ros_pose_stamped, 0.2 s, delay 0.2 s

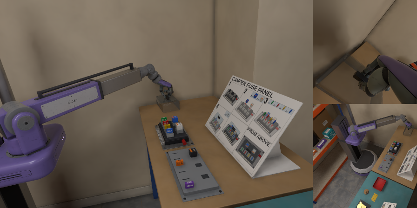R 768 434 81, 0 0 -100, 100 -1 0, 11, tips 15 34 122, 23 61 123, 7 61 123, -8 29 71, -16 30 62. Base. Camera 440 -820 530, 18 92 -36, 97 -23 -9
pose: {position: {x: 0.7679, y: 0.4336, z: 0.0805}, orientation: {x: -0.709, y: -0.705, z: -0.001, w: 0.001}}
gripper: {position: 0.0113}
thumb: {thumb_x: 0.0150, thumb_y: 0.0344, thumb_z: 0.1219}
index: {index_x: 0.0233, index_y: 0.0607, index_z: 0.1225}
middle: {middle_x: 0.0068, middle_y: 0.0608, middle_z: 0.1226}
ring: {ring_x: -0.0081, ring_y: 0.0290, ring_z: 0.0711}
little: {little_x: -0.0162, little_y: 0.0299, little_z: 0.0616}
base: {forward: 0.0000, left: 0.0000, turn_left: 0.000}

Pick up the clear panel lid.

pose: {position: {x: 0.7567, y: 0.3817, z: 0.1242}, orientation: {x: -0.713, y: -0.702, z: -0.001, w: 0.001}}
gripper: {position: 0.0000}
thumb: {thumb_x: 0.0170, thumb_y: 0.0491, thumb_z: 0.1165}
index: {index_x: 0.0223, index_y: 0.0544, index_z: 0.1216}
middle: {middle_x: 0.0060, middle_y: 0.0529, middle_z: 0.1194}
ring: {ring_x: -0.0080, ring_y: 0.0277, ring_z: 0.0660}
little: {little_x: -0.0160, little_y: 0.0302, little_z: 0.0577}
base: {forward: -0.0002, left: 0.0001, turn_left: 0.000}
